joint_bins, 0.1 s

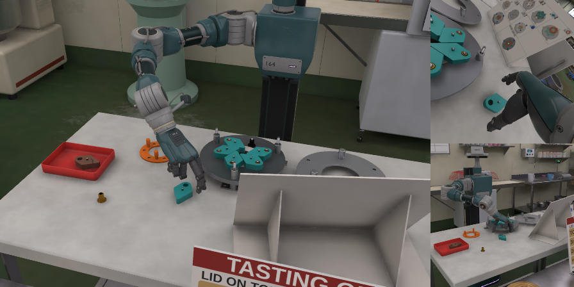R joints 90 41 -97 70 116 -54 -43, 657 -141 52, 1 0 -100, 46 89 0, 96, tips 15 -12 123, 24 106 124, 6 106 125, -10 40 66, -22 40 59. Torso joints 631. Base. Camera 1509 176 718, -82 -23 -52, -28 96 2

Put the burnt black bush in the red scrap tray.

129 128 128 129 128 127 129 246 128 136 128 128 122 129 128 123 128 128 128 128 128 128 128 128 128 128 128
